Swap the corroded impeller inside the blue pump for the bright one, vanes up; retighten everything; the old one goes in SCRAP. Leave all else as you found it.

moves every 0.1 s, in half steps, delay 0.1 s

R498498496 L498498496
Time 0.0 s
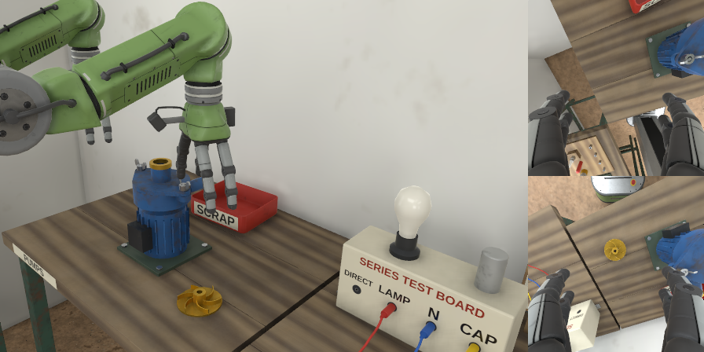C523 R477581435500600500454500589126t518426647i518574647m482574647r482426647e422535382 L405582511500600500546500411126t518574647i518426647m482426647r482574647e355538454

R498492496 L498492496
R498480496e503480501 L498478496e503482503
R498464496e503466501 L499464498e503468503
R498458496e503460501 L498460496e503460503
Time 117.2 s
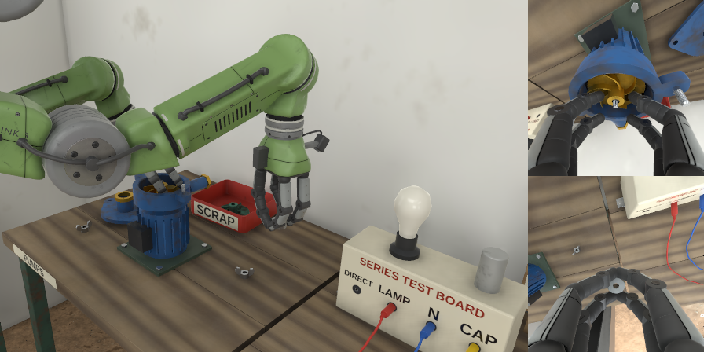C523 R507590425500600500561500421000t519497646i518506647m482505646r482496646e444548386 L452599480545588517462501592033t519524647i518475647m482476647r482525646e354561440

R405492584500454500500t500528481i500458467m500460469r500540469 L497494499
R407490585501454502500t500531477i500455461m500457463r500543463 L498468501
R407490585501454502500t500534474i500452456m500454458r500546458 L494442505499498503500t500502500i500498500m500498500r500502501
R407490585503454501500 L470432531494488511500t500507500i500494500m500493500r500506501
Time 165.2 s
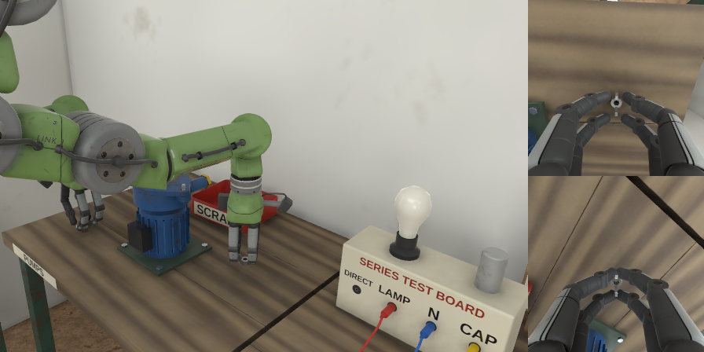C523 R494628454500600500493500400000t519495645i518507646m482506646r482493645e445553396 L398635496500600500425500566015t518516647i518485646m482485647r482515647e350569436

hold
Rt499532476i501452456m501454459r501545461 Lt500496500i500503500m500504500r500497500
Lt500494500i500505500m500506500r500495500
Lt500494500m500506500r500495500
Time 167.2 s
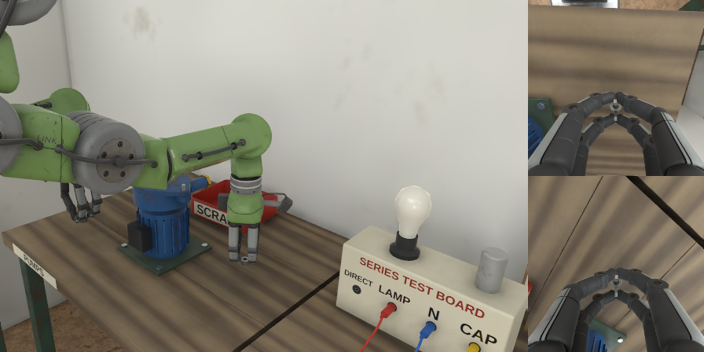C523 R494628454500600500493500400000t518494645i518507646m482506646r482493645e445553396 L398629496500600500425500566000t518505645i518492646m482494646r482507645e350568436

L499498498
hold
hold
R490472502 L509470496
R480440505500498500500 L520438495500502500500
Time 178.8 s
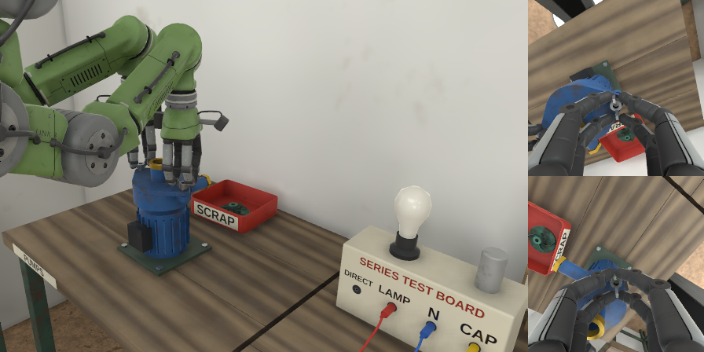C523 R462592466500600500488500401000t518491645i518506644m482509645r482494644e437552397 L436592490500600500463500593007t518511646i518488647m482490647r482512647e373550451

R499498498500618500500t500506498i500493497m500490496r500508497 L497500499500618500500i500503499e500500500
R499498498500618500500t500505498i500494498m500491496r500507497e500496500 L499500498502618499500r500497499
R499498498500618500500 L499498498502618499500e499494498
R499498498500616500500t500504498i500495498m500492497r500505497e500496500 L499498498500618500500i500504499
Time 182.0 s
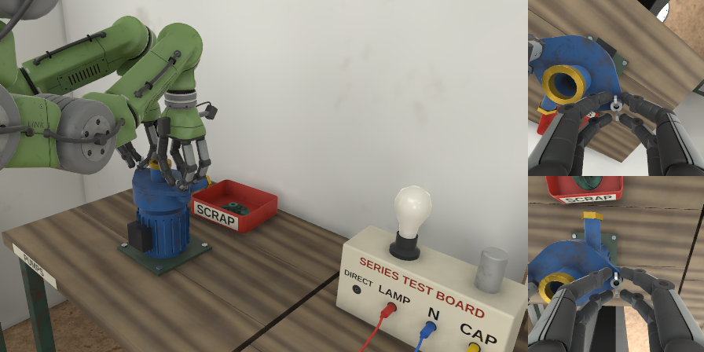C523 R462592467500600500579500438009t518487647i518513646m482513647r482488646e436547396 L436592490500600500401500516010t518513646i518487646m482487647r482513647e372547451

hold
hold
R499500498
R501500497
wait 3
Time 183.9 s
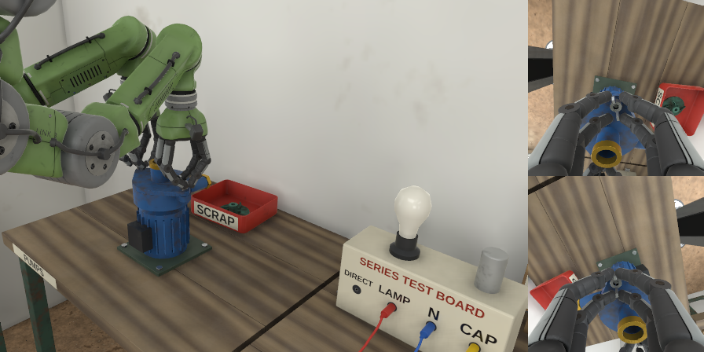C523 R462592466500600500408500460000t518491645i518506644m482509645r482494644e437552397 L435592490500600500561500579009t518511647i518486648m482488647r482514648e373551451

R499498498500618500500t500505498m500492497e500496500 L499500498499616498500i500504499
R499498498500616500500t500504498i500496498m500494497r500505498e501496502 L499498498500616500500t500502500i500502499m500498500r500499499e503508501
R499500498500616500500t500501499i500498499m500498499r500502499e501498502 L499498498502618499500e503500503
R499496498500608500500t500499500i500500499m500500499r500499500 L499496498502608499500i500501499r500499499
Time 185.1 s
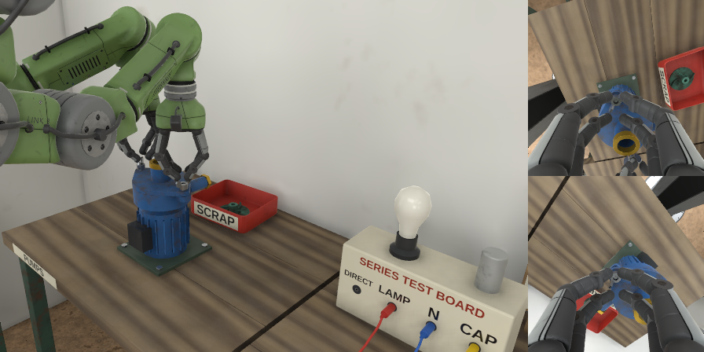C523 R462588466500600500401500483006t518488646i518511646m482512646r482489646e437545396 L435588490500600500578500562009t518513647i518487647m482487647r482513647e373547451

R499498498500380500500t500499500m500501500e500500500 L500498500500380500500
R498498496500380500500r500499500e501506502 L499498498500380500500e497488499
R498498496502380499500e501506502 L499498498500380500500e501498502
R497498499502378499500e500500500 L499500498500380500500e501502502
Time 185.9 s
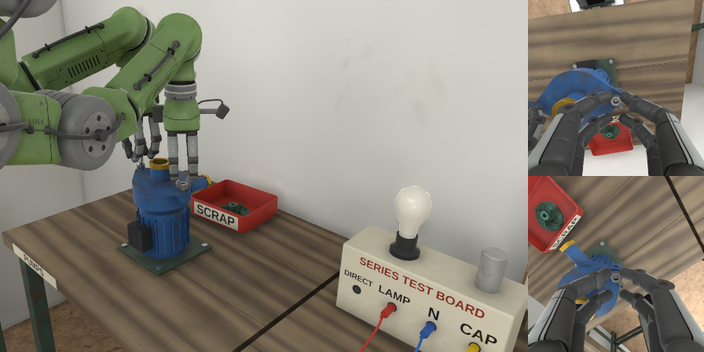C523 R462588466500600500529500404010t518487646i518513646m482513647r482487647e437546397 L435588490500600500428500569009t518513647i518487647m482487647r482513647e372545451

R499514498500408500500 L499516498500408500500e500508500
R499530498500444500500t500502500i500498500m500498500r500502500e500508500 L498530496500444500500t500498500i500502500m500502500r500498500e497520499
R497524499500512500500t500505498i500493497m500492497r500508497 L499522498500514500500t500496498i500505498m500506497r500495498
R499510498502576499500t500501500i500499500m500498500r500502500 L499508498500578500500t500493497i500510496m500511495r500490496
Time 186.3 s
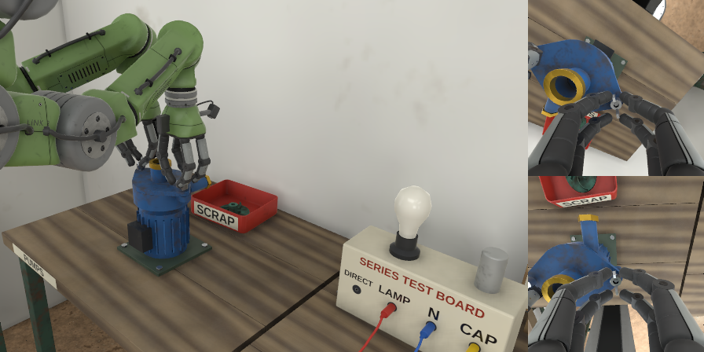C523 R462592466500600499574500433008t518488646i518512646m482512647r482488647e436546396 L435592490500600500403500523008t518512647i518487647m482488647r482513647e372547451

R499500498502610499500t500504498i500494498m500493497r500507497 L499500498500612500500t500501500i500502500m500499500r500498500
R499498498500618500500t500508497i500489496m500487495r500511495 L497500499500616500500t500502501m500496502
R499498498500618500500t500512495i500484493m500482492r500516492e503510505 L497500499500618500500t500503501i500499501e501506502
R499498498500618500500t500510495i500488494m500485492r500514493 L497500499500618500500t500501501e500498500
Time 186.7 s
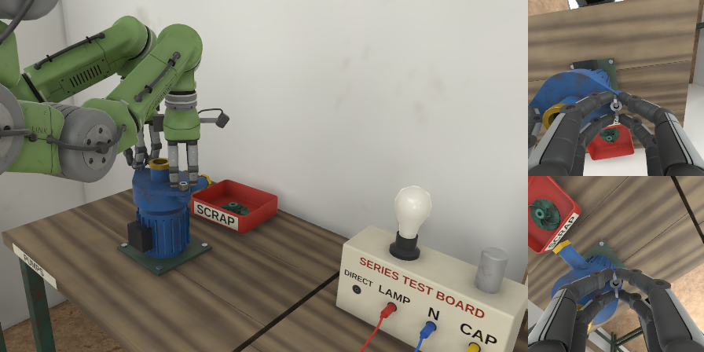C523 R462592466500600500508500400000t518490645i518506644m482509646r482493645e437550396 L435592490500600500444500583006t518510646i518489647m482490646r482511647e372551451

R499498498500618500500t500508497i500491496m500488494r500511495 L499500498500618500500
R499498498500618500500t500506498i500494497m500491496r500508496e502508504 L499500498500618500500e501502502
R500498500500618500500t500505498i500495498m500492497r500507497e501498502 L499500498500618500500e500496500
R499498498500616500500t500504498i500496498m500493497r500505498e500498500 L499500498500616500500e497496499
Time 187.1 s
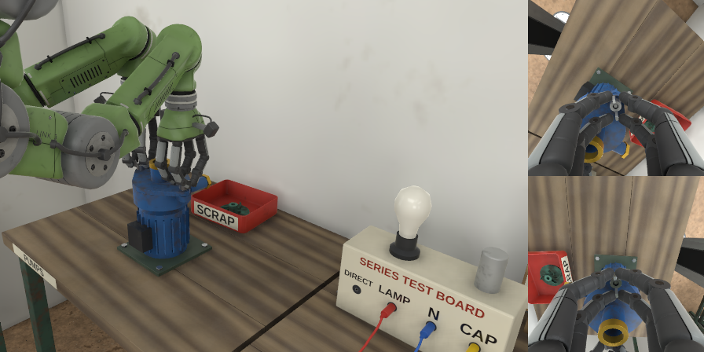C523 R462592466500600500440500420000t518491645i518506644m482509645r482493645e437552397 L436592490500600500514500599008t518511647i518488647m482489647r482512647e373551451

R499498498500618500500t500503499i500497499m500494498r500504499e501502502 L497500499502618499500i500503499r500498500e499500498
R499498498500618500500t500502499i500498499m500495498r500503499e500498500 L499498498500618500500
R499498498500618500500t500502499i500499499m500496498r500502499 L499498498500618500500r500498499e500500500
R499500498500618500500t500501499m500497498e500498500 L499500498500618500500t500502500i500501499m500498500r500500499
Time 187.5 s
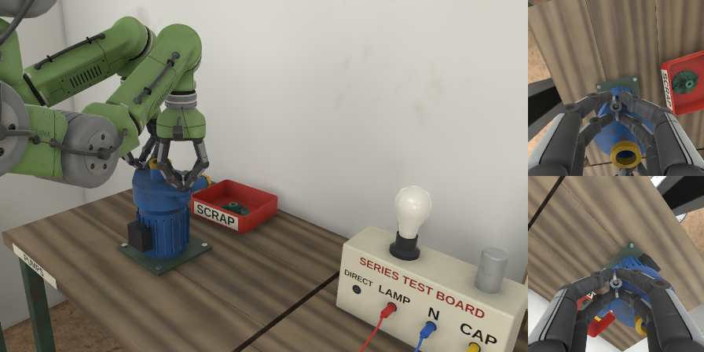C523 R462592466500600500400500500001t518490646i518507645m482509646r482493645e437552397 L435592490500600500588501548008t518511647i518487647m482489647r482512647e373551451

R499500498500618500500t500501500i500499500m500499500r500501500e500496500 L499500498499618498500e501504502
R499498498500610500500t500499500i500500501m500500501r500499500 L499498498499610498500r500500499
R499498498500572500500t500499500i500501500m500501500r500498500e501500502 L499498498500572500500e503516503
Li500502499
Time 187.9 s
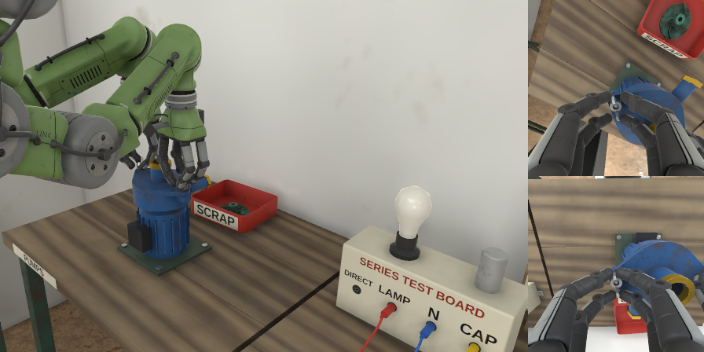C523 R462592466500600500429500571003t518489646i518508645m482512647r482493645e437552397 L435592490500600499596500472011t518513647i518487647m482487647r482514647e373552452

hold
R499500498500500500500i500501500
Rm500498499
hold
Li500503498
Lr500498499
Rm500498499 L500498500
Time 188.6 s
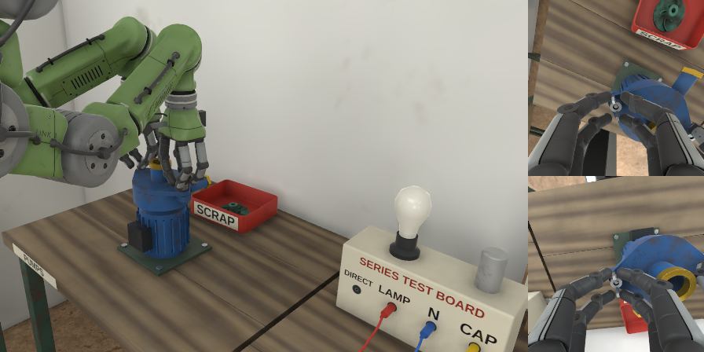C523 R462592466500600500433500574005t518488646i518509645m482512646r482491645e437552397 L435592490500600500595500467011t518513647i518487646m482487647r482513647e373553452

Rm500497499 Li500503499
Rt500501499
hold
hold
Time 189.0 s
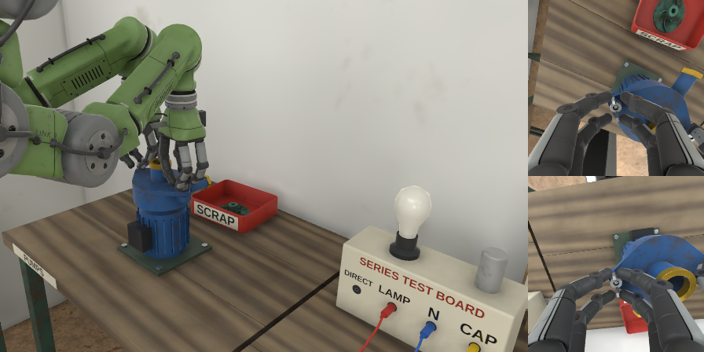C523 R462592466500600500433500574005t518488646i518509645m482512646r482491645e437552397 L436592491500600500595500467010t518513647i518487646m482487647r482513646e373553452

R499482498500482500500 L499482498502482499500
R499466498500458500500t500502500 L498466496502458499500i500503500
R499470498502426499500t500501500m500497500 L498472496500426500500r500499500
R497488497500398500500t500500501i500502501m500501501r500498501 L498490496500398500500i500499501r500501501
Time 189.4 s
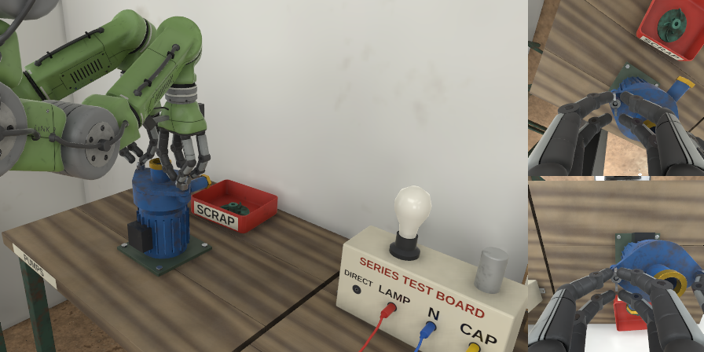C523 R463588467500600500420500560003t518489645i518509645m482510645r482491645e437549397 L436588491500600500599500486008t518513647i518489646m482487647r482512646e373551452

R497498499500384500500t500498501i500503501m500503501r500497501 L499498498500384500500
R497500499500380500500r500497501e500492500 L499498498500380500500
R499500498500380500500i500502501e500500500 L497500499500380500500i500499500e497488499
R499498498500378500500i500502501e500500500 L497500499500380500500i500499500e500500500
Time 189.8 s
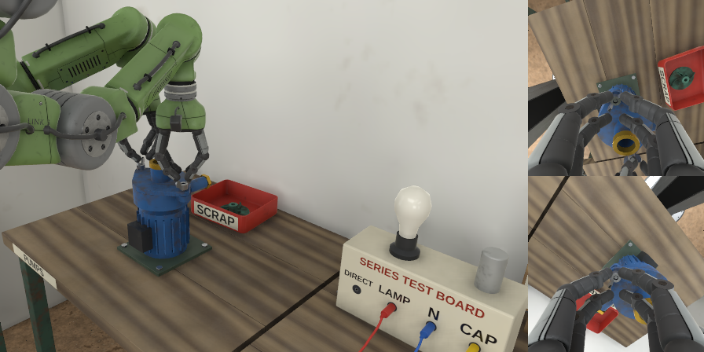C523 R462588466500600500401500483007t518488646i518511646m482512646r482489646e437545396 L436588490500600500578500562009t518513647i518488647m482487647r482513647e372545451

R499500498500378500500m500501500r500499500e500500500 L499500498500380500500e501504502
R499498498502380499500e500502500 L499498498500380500500e500498500
R499500498502380499500e500502500 L499498498500380500500e500500500
R499498498500380500500e501500502 L499498498500380500500e501502502
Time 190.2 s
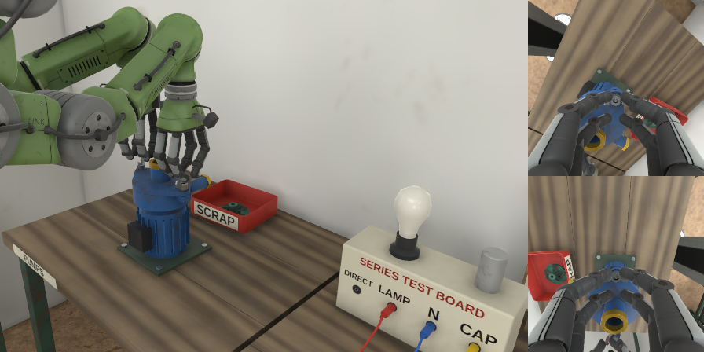C523 R462588466500600500448500415009t518488646i518513646m482513646r482488646e437545396 L436588490500600500505500600010t518513647i518487647m482487647r482513647e372545451

R499498498499380498500e501500502 L499498498500380500500e501500502
R499498498500380500500e501500502 L497500499500378500500e500500500
R497500499500380500500e500502500 L497500499500378500500e500498500
R497502499500384500500e500502500 L499502498500384500500e500502500
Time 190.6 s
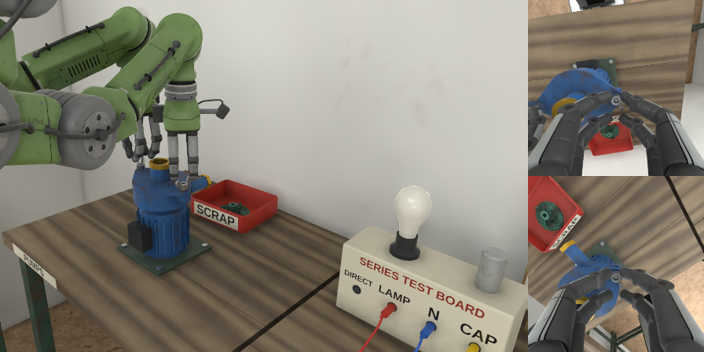C523 R463588466500600500519500402009t518488646i518513646m482513646r482487646e437545396 L436588490500600500436500577010t518513647i518487647m482487647r482513647e372545451

R499516498502408499500e499514498 L499516498500408500500e503500501
R499528498500444500500t500501500i500498500m500498500r500502500 L499528498500446500500t500498500i500502500m500502500r500498500
R499524498500514500500t500504498i500493497m500493497r500507497 L497524499500514500500t500495498i500506498m500506498r500494498
R499508498500576500500t500501500i500498500m500498500r500501500 L499508498501576497500t500498500i500502500m500502500r500498500
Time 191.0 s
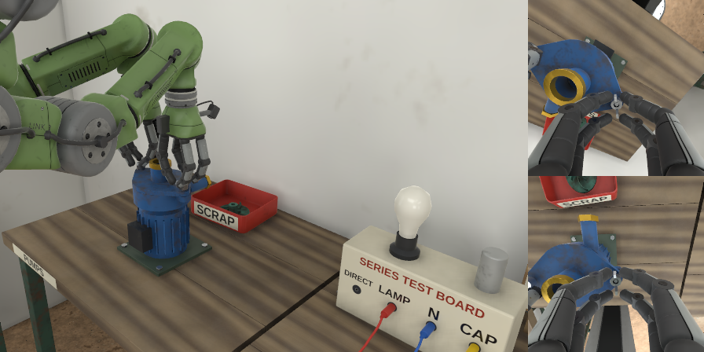C523 R462592466500600500574500433007t518488646i518512646m482512646r482488646e437548396 L436592490500600500403500523008t518512647i518488647m482488647r482512647e372545451

R499500498502610499500t500505498i500493497m500492497r500507497 L499500498499610498500
R499500498500618500500t500511496i500486494m500484493r500514494 L499500498500618500500
R497500499500618500500t500516492i500479489m500477488r500521489e502512504 L499500498501618502500e505510502
R499498498500618500500t500513494i500484492m500481491r500516492e501500502 L499500498500618500500e503500501
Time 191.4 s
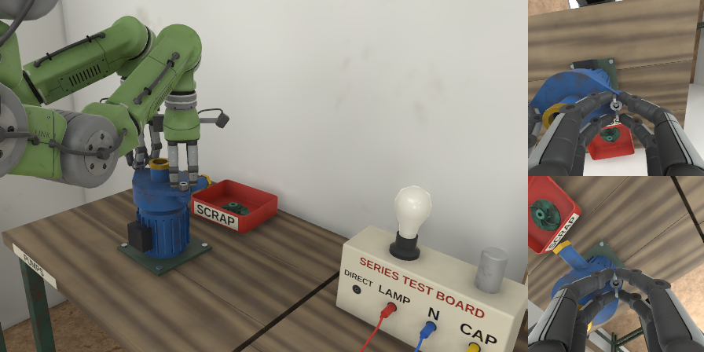C523 R462592466500600500508500400000t518491645i518506644m482509645r482493644e437552397 L436592490500600500445500583006t518511647i518488647m482490646r482512647e372549451

R499498498500618500500t500509496i500487494m500485493r500512495e500496500 L499500498500618500500r500498499e501494502
R499498498500618500500t500507497i500490496m500488495r500509496 L497500499502618499500r500497499
R499498498500616500500t500506498i500492497m500490496r500508497e501498502 L497500499502618499500
R499500498500618500500t500505498i500494497m500492496r500506497e499494498 L499500498500618500500
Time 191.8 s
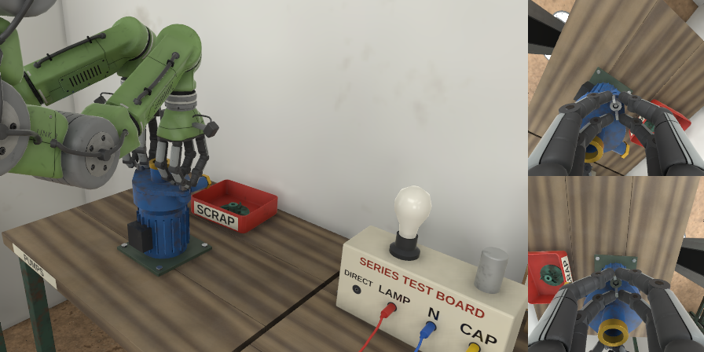C523 R462592466500600500432500426000t518491645i518506645m482509645r482493644e437552397 L436592490500600500524500597007t518511647i518488647m482489647r482512647e372549451

R499500498500618500500t500504498i500496498m500493497r500504498 L499498498500618500500i500502499e503504501
R499500498500618500500t500502499i500498499m500496498r500502499e500500500 L499498498500616500500i500503499
R499500498500618500500i500499499m500497498r500501499 L497498499500616500500e500496500
R499500498500618500500t500501500m500497499r500501500e501500502 L499500498500618500500t500502500i500502499m500498500r500499499e500496500
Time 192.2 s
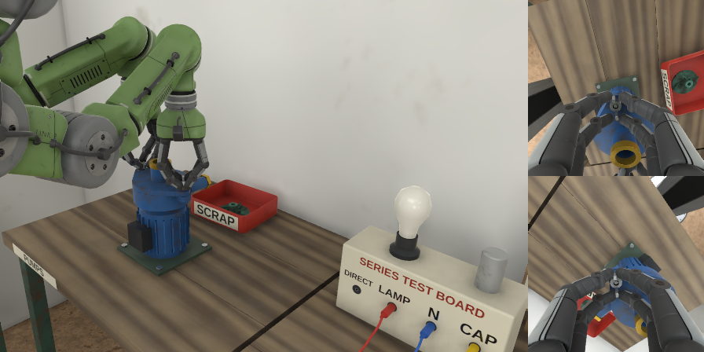C523 R462592466500600500400500500001t518490646i518507645m482510646r482493645e437552397 L436592490500600500588500548007t518511647i518487647m482489647r482511647e373551451

R499500498500618500500t500501500i500499500m500499500r500501500 L499500498502618499500r500500499
R499496498500606500500t500500499i500500501m500499500r500499500e500494500 L499496498502608499500i500501499m500498500e506522504
R499484498500554500500t500499500i500501500m500500499 L499482498500554500500r500500499
R499470498500490500500 L500468500500488500500
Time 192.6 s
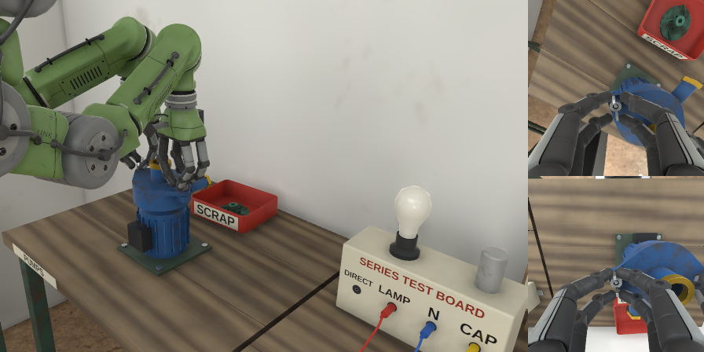C523 R462592466500600500428500569003t518489646i518508645m482511646r482492645e437553397 L436592490500600500597500474010t518513647i518487647m482488647r482513646e373553451

R497472499502432499500m500499499 L499472498499430498500
R498488496500396500500i500502501m500500501r500498501 L497488497500398500500i500500499r500501501
R497498497500382500500t500499500i500503501m500501501r500497501 L497498497500384500500i500499500
R499498498500380500500i500503501m500502501r500496501e501490502 L499500498500380500500
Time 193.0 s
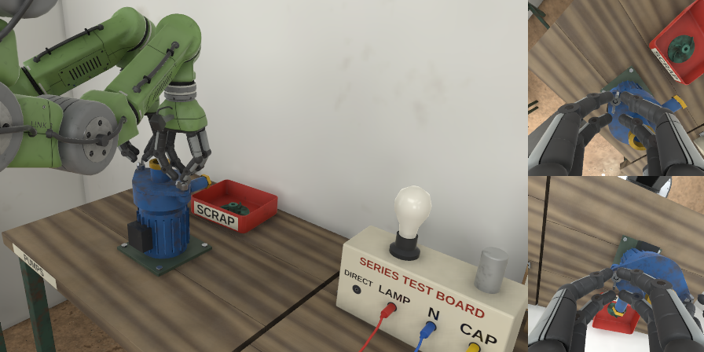C523 R462588466500600500406500535004t518489646i518509645m482511645r482492645e437547397 L436588490500600500599500514009t518513647i518488646m482487647r482512646e373548452

R500498500500380500500i500503501r500497501e501502502 L500500500500378500500e497482499
R500500500500380500500t500499501e502506504 L500498500500380500500e500494500
R497502499500380500500e501506502 L499500498500380500500e501502502
R499498498500380500500e500504500 L499498498500380500500e500502500
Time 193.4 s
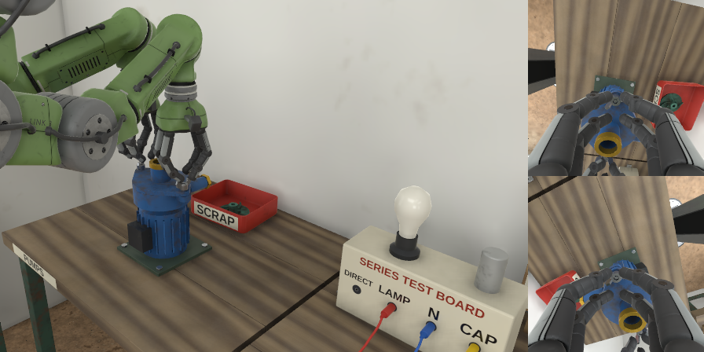C523 R462588466500600500417500444009t518487647i518512646m482512646r482488646e437546397 L436588490500600500545500589009t518513647i518487646m482487647r482513647e372545451

R499496498500380500500r500499501 L499498498500380500500e501502502
R499498498500378500500e499492498 L499498498500380500500e503504501
R497500497502378499500e499498498 L499498498500380500500e503504501
R499500498502380499500e500504500 L497500499500380500500e503506501
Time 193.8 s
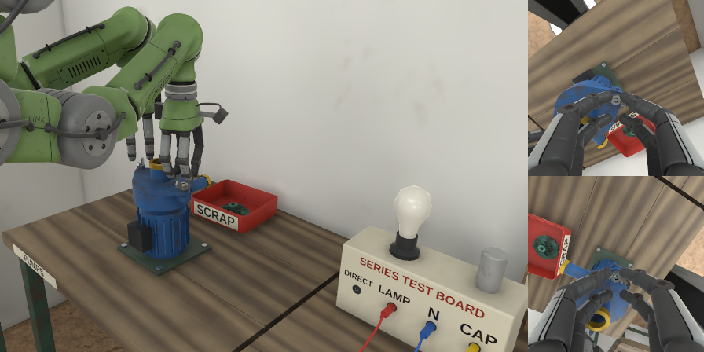C523 R462588466500600500488500401009t518487647i518512646m482513646r482487647e437545397 L436588490500600500464500593009t518513647i518487646m482487647r482513647e372545451

R499498498500380500500e501500502 L497498499500378500500e501504502
R499502498500386500500e502504504 L499502498500384500500
R499516498500408500500 L499516498500408500500
R499528498502436499500 L499528498500438500500
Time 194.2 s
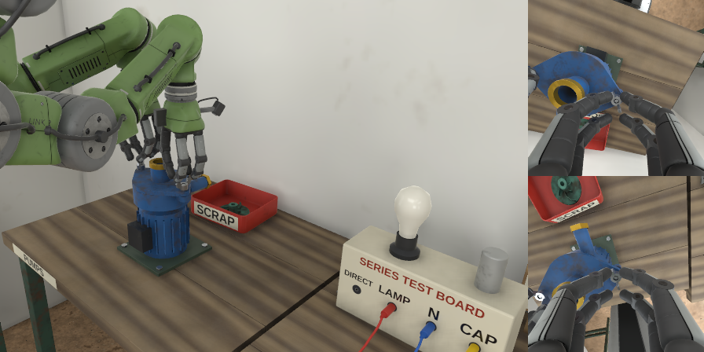C523 R462589466500600500557500418009t518487647i518512646m482513646r482487647e437546396 L436588490500600500410500545009t518513647i518487646m482487647r482513647e372546451

R499524498500468500500 L497526497500468500500
R497508499500488500500
hold
hold
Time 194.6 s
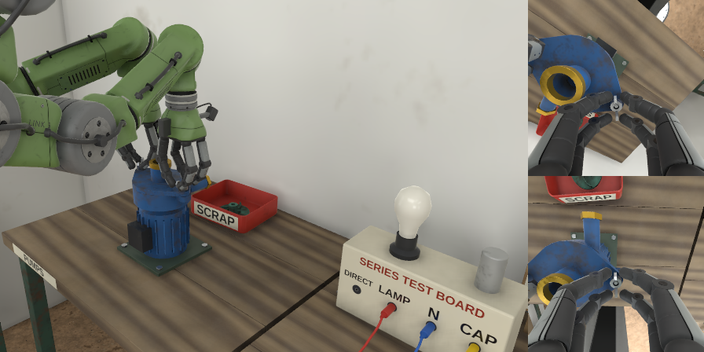C523 R463593467500600500579500438009t518487647i518512646m482513646r482487647e436547396 L436593490500600500401500517009t518513647i518487646m482487647r482513647e372546451

R499498498502548499500t500502500i500499500m500498500r500502500 L499498498499546498500t500498500i500502501m500502500r500498500
R499498498502594499500t500505498i500495498m500495498r500506497 L499498498499592498500t500495498i500504499m500505498r500494498
R499498498500616500500t500501500i500499500m500499500r500502500 L499498498502616499500t500491496i500511495m500512495r500487494
R499498498500616500500m500498500 L499498498502616499500t500501500i500502499m500500501r500497499
